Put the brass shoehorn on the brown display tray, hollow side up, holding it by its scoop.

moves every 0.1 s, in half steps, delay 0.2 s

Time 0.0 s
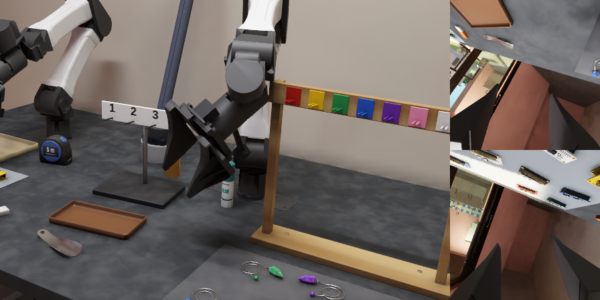C520 R357594539456541420584550479075 L485594459431567473556527422075

hold
L496498507505498495500
L491498519509496489500
L484496531518494481500
L481496538520492474500
L481500538523490471500
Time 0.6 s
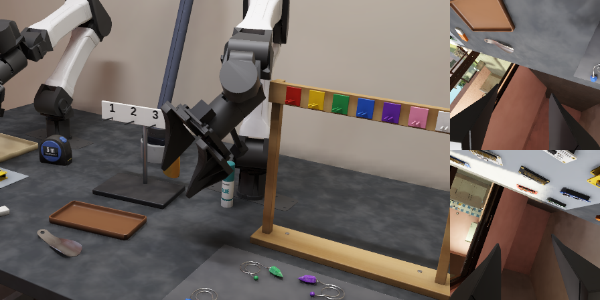C520 R357594539456541420584550479075 L484595463435573477559529425075

L484508540525488470497
L487516543529488469500
L489518544529488469496
L489518544527488470500
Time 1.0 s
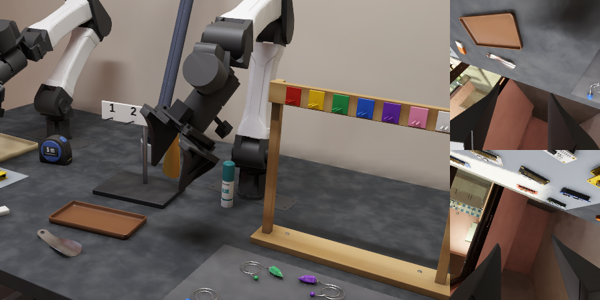C520 R357594539456541420584550479075 L481596471451586487569529433072

L489516544527488470496
L489516544527490470500
L491516544527490470497
L492518546526488468500
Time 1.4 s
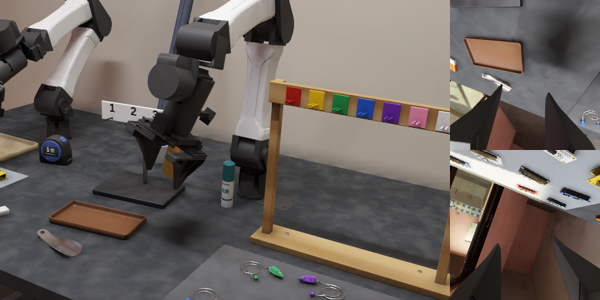C520 R357594539456541420584550479075 L479600479469595501578526444064

L492516546526488468500
L490514546526488468500
L490512548525490468500
L489512551525490468500
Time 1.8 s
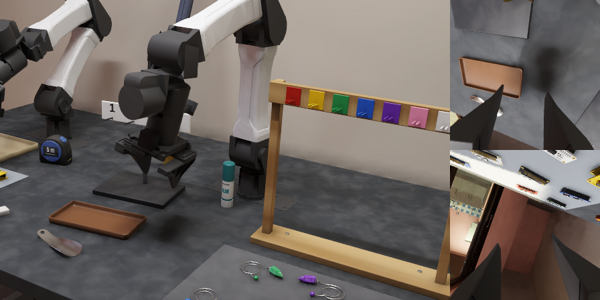C520 R357594539456541420584550479075 L478603489488598518586519454061

L489510551525490468500
L492510548523490469500
L497508549521492471500
L498506544518494476500
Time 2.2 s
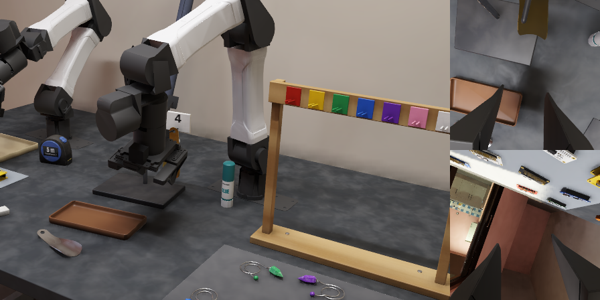C520 R357594539456541420584550479075 L477605498505594533592508461061

L500504537516496481500
L501502527511496487500
hold
L501502510
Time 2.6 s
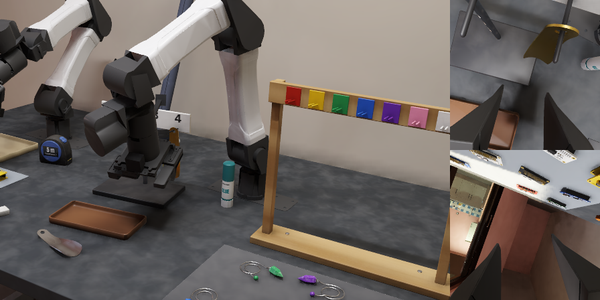C520 R357594539456541420584550479075 L477605505515590542593501464061

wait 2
L506506515507502496500
L516512527511506493500
L523512537516508489500
L526508543518508489490
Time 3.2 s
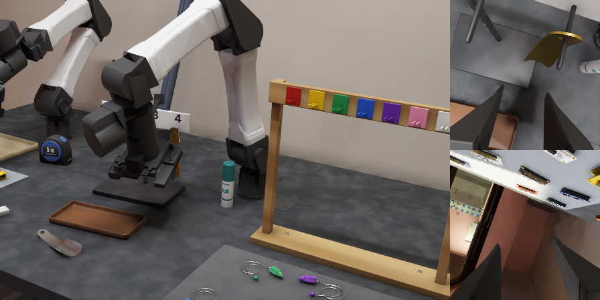C520 R357594539456541420584550479075 L477606506516589543593500464061

L523504539516506491500
L518502536514506492500
L514500527511504493500
L510498522509504495500
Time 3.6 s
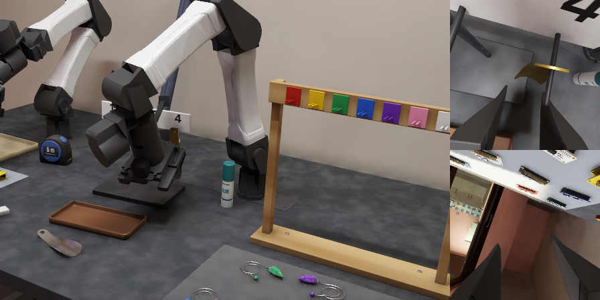C520 R357594539456541420584550479075 L481607512523584549592498460051

L507498517507502496500
hold
hold
L504500507
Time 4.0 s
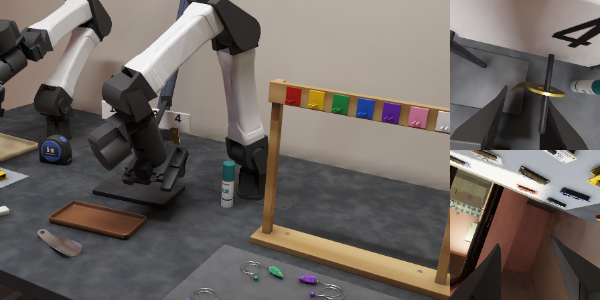C520 R357594539456541420584550479075 L482607515525582551591498458051

L502500501503500497500
L500498494501500498500
L498498494
L496498495500502500500
hold
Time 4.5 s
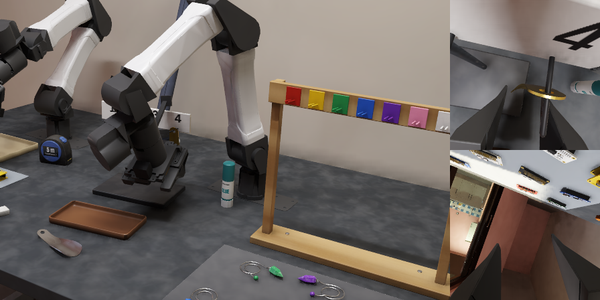C520 R357594539456541420584550479075 L482607514526582551591497458051

hold
L499500496500500500497
hold
L499500496500502500497
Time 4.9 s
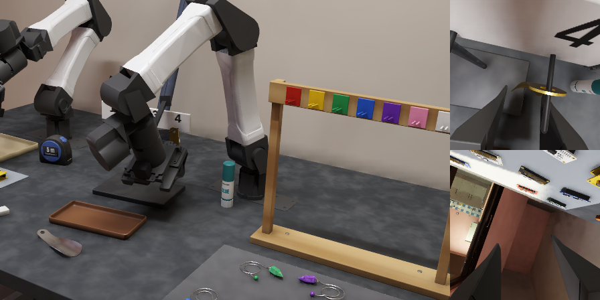C520 R357594539456541420584550479075 L482607514526582551591497458048

hold
L499500496500500500497
hold
L499500496500502500497
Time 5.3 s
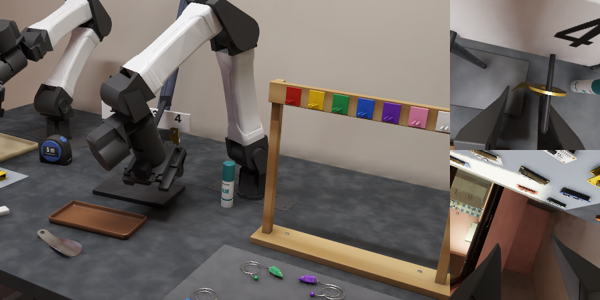C520 R357594539456541420584550479075 L482607514526582551591498458042

hold
L499500496500500500497
hold
L499500496
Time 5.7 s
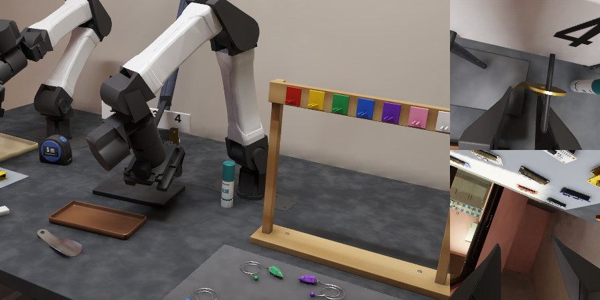C520 R357594539456541420584550479075 L482607514526582551591498458038

L497498490498502501500
L496496485496500501500
L495494481494500502500
L497492480494500502500
L497492480494502502500
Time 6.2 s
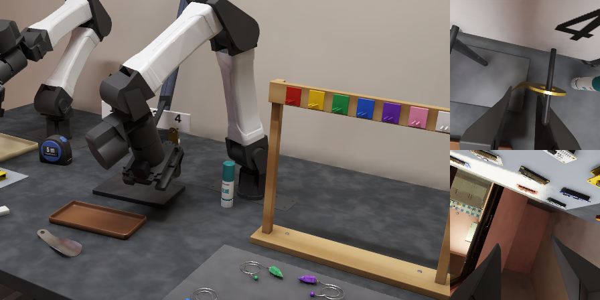C520 R357594539456541420584550479075 L481607512525584549591498458038

L494492479494500502500
L494492477495500504500
L491492475495500504500
L493492473492502502500
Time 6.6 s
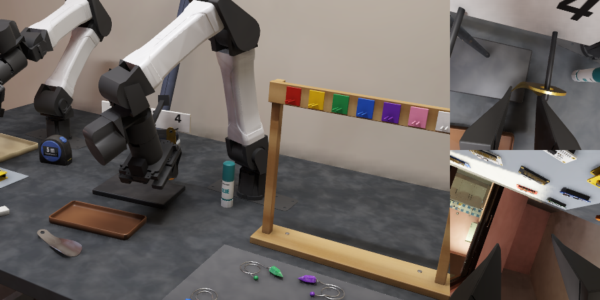C520 R357594539456541420584550479075 L480606509523586545591498458038

L490494472490502503500
L487496468491502505500
L485500467490504509500
L485500467493510512500
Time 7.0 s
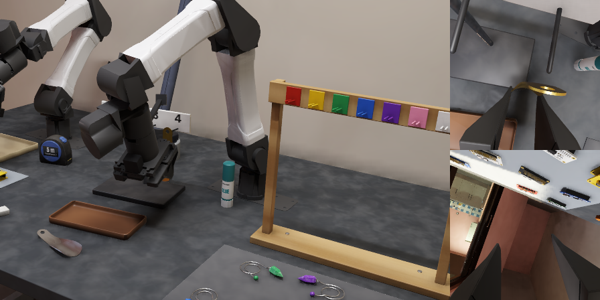C520 R357594539456541420584550479075 L478605504521589540591498458038

L487500468494516516500
L482500465493522521500
L478502465492526523500
L472500464490528525500
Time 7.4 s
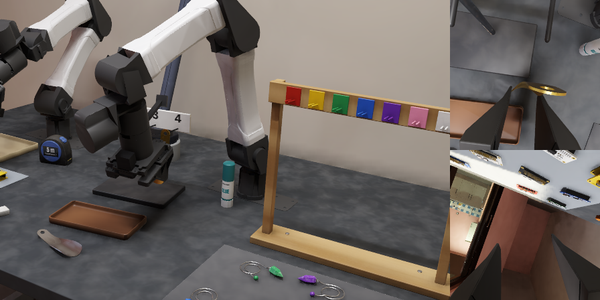C520 R357594539456541420584550479075 L475605499515592535586505450038

L471500469491530527500
L468500474489530530500
L466498480489532530500
L463494485490532532500
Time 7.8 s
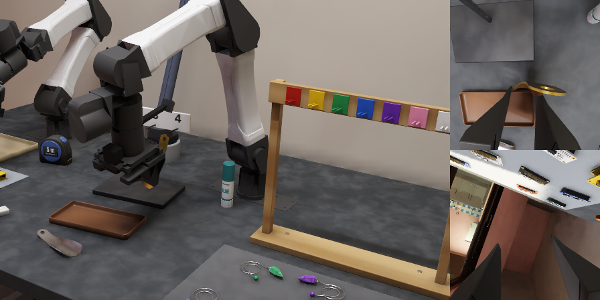C520 R357594539456541420584550479075 L471606493506596528574514435038

L462492490488532532500
L460490490488532532500
L461492492490534532500
L464496497491534529500
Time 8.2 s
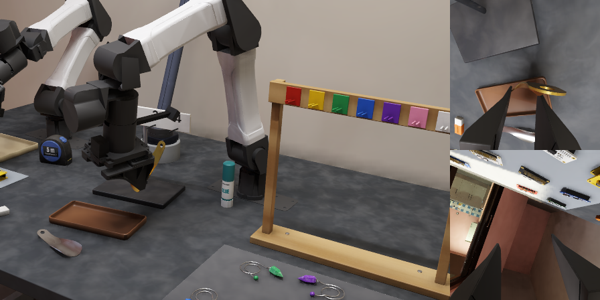C520 R357594539456541420584550479075 L465606491494597521556521420038

L466496499491532529500
L467496501489532530500
L467496501489534530500
L466496503491534527500
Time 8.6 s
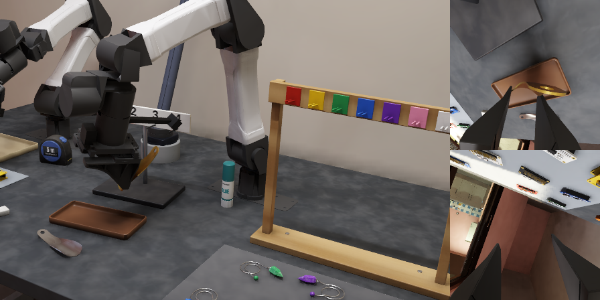C520 R357594539456541420584550479075 L458606489481596518534524409038

L465496501491534527500
L463498502491532529500
L463498502489532530500
L464498504489534530500
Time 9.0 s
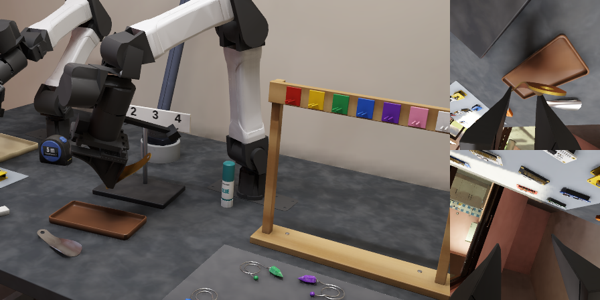C520 R357594539456541420584550479075 L452607489469593518511522403038

L464500504489534528500
L463506502489534528500
L461510502489534528500
L464516506491532527500
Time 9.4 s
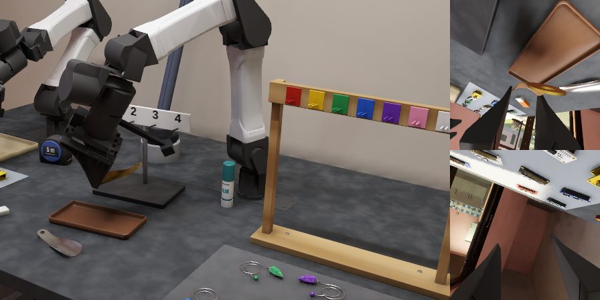C520 R357594539456541420584550479075 L446608489457588519487515402038

L469518506492528525500
L474518505493524519500
L478514504494518514500
L485510504
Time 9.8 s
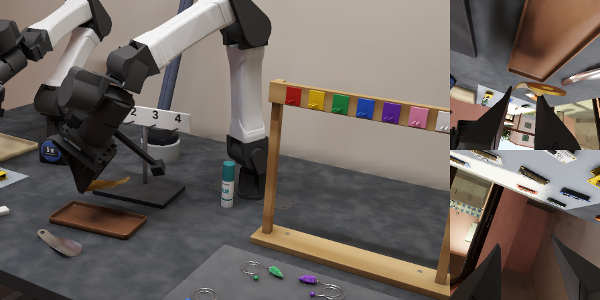C520 R357594539456541420584550479075 L441611489449583523469507405038

L493510504501506504500
hold
hold
L499520502496504499500
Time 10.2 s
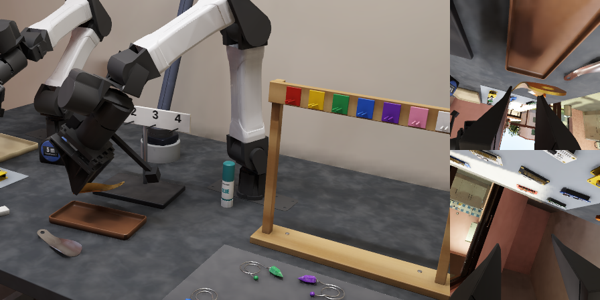C520 R357594539456541420584550479075 L439612488447582523465504406038

L500534500493506496500
L501544498490506494500
L501544498493506496500
L502540499493504498500
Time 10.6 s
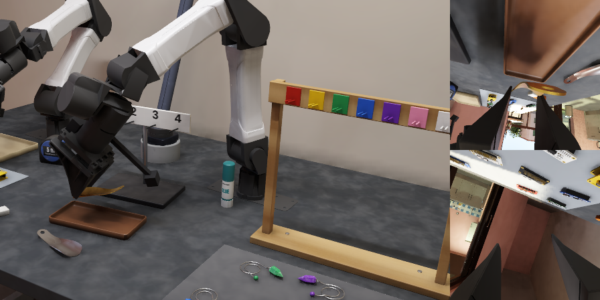C520 R357594539456541420584550479075 L439616488449583521463501407038

L500536500496504499500
L500532500
L500530500
L501526502
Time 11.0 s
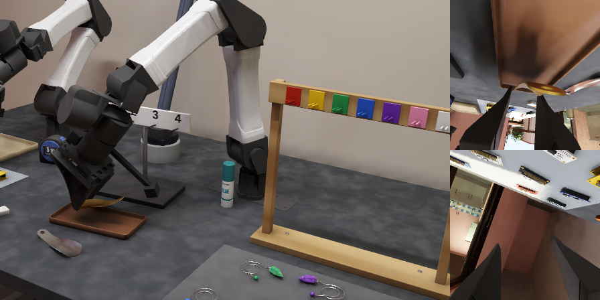C520 R357594539456541420584550479075 L439621488450584520462499408038

L501522502
L500520500
L500520500
L502520501
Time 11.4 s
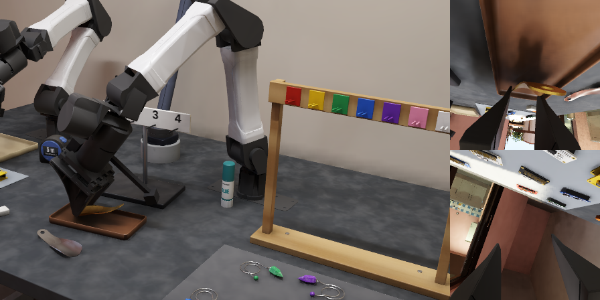C520 R357594539456541420584550479075 L439624488450584520462499408038

L505522505
L506522507
L508522506
L510524506
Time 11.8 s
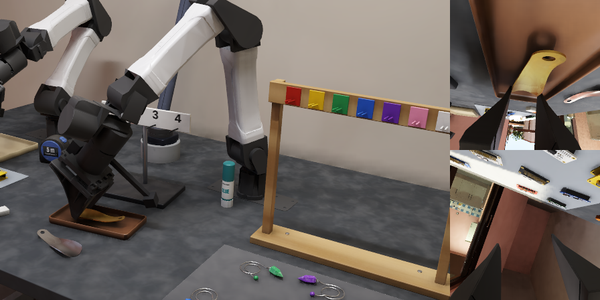C520 R357594539456541420584550479075 L439625488449584520462498408038

L510526508
hold
hold
hold
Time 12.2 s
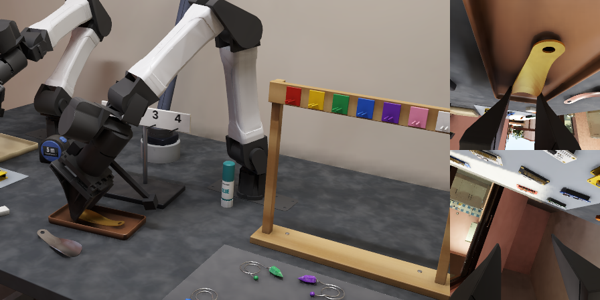C520 R357594539456541420584550479075 L438626487448583519461497408038

L505504503499502496500
L498486499496502501507
L497482497
L497482497
L492474494
L492464492
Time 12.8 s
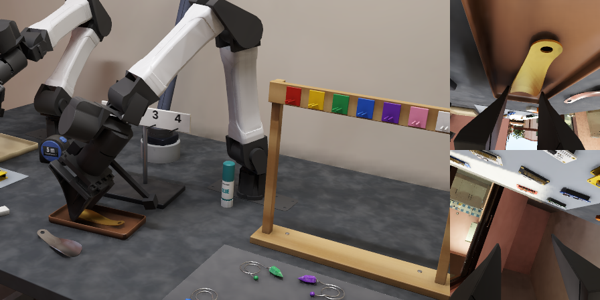C520 R357594539456541420584550479075 L439625488448583520461498408045

L492452492
L496442495495500504510
L500424494
L505410495
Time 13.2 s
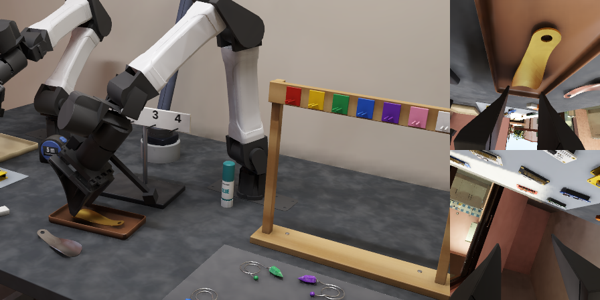C520 R357594539456541420584550479075 L438621487448583519461497408045

L506404492
L510408491
L510424491
L509438494
